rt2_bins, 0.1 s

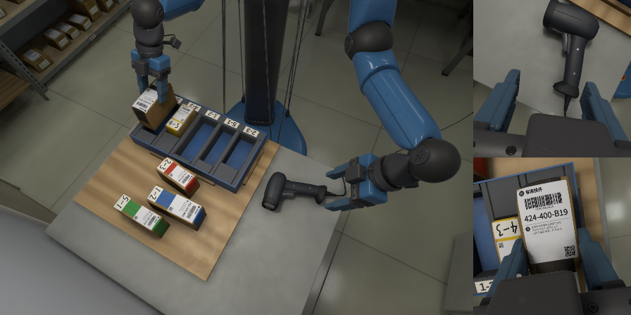R 353 -286 983, 35 -13 -93, -35 -94 0, 56. L 589 226 986, -2 -50 -87, -100 4 0, 70. Base. Camera 848 59 1604, -45 -10 -89, -15 99 -4

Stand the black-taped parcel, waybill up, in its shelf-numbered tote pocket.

0 128 128 123 128 128 128 131 128 128 128 128 128 128 65 128 128 128
